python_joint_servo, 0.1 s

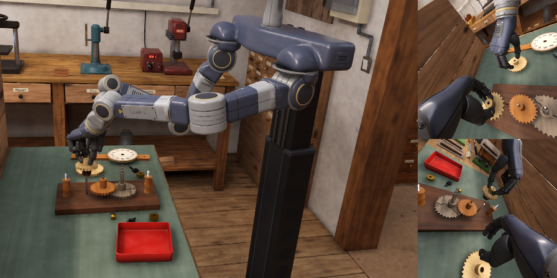R joints 29 31 -19 85 39 -90 -46, 534 -228 121, -1 0 -100, 71 71 -1, 30, tips 15 24 124, 24 69 125, 6 69 125, -10 40 66, -22 39 60. L joints 8 84 -96 55 100 -45 -20, 599 -75 168, 0 0 -100, -46 89 0, 14, tips 15 -31 124, 24 -61 125, 6 -59 125, -10 -41 57, -22 -42 51. Torso joints 692. Base. Camera 870 1187 777, -44 -81 -38, -89 45 9
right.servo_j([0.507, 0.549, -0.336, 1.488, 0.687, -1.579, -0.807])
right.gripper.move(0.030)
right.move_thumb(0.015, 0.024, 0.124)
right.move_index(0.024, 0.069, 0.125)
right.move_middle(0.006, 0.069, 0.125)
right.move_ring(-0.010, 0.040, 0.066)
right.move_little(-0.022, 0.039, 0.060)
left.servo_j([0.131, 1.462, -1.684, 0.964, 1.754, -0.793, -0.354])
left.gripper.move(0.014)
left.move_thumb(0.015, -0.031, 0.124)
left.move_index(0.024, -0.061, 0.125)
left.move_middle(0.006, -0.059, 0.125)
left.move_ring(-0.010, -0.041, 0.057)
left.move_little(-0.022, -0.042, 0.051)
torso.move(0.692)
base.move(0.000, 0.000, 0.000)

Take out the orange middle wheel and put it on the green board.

right.servo_j([0.395, 0.520, -0.374, 1.535, 0.604, -1.506, -0.640])
right.move_index(0.024, 0.070, 0.125)
right.move_little(-0.021, 0.039, 0.060)
left.servo_j([0.292, 1.510, -1.771, 1.135, 1.630, -0.717, -0.056])
left.gripper.move(0.000)
left.move_thumb(0.016, -0.044, 0.120)
left.move_index(0.022, -0.053, 0.122)
left.move_middle(0.006, -0.055, 0.123)
left.move_ring(-0.010, -0.043, 0.056)
left.move_little(-0.021, -0.042, 0.051)
